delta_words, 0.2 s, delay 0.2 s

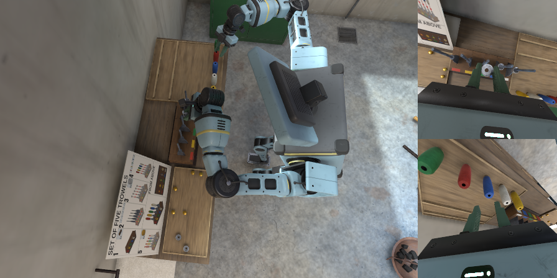R 79 1104 840, -32 91 -27, 64 0 -77, 32. L -74 994 431, -50 87 6, 10 -1 99, 25. Base. Camera 1282, 2 95 31, 100 -2 0

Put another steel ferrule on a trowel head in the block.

R right 0 L left 10 down 1 away 1 close 24 B500500500
